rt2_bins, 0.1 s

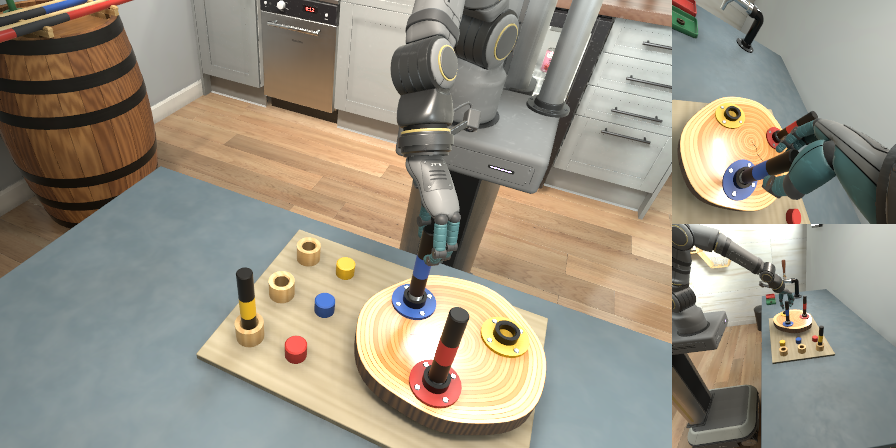R 536 65 173, 0 -2 -100, 81 58 -2, 33, tips 13 16 104, 20 62 105, 5 62 105. Base. Camera 1002 128 577, -71 -30 -64, -43 90 6

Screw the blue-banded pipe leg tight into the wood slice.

0 128 128 129 128 129 170 151 128 128 128 128 128 128 128 128 128 128 128 128
